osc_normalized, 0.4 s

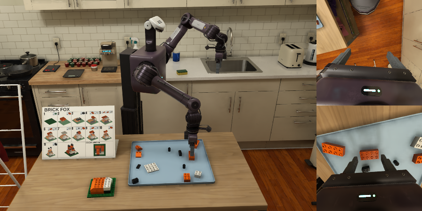R 438 -441 54, 0 0 -100, 24 -97 0, 70. L 498 118 354, 0 0 -100, 0 100 0, 110. Base. Camera 674 -1755 993, -28 85 -44, 95 30 -2

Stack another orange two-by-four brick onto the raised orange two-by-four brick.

[-0.005, -0.002, -0.101, 0.000, 0.000, 0.000, -0.28, 0.000, 0.000, 0.000, 0.000, 0.000, 0.000, -1.00, 0.000, 0.000, 0.000]
